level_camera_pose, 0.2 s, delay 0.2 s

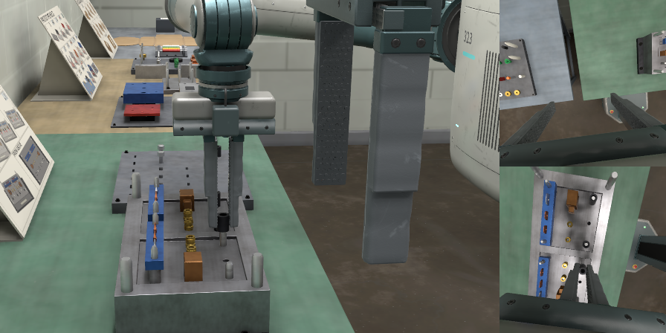R -31 349 907, 0 100 0, 99 0 11, 16. L 70 158 444, 0 100 0, -12 0 99, 128. Base. Camera 435, 0 29 96, 100 -1 0
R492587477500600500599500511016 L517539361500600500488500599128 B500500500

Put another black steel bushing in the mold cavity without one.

R492592477500600500599500511000
